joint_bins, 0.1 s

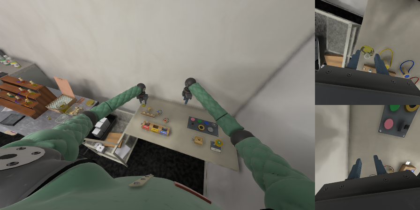R joints 45 19 -50 78 43 -97 -68, 864 -87 171, 0 0 -100, -95 -31 0, 36. L joints 39 35 -49 74 50 -84 26, 843 336 61, 0 0 -100, 0 -100 0, 42. Torso joints 945. Base. Camera 142 19 905, 63 15 -76, 22 -98 0

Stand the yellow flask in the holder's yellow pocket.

128 128 128 128 128 128 128 84 128 128 128 128 128 128 128 97 128 128 128 128
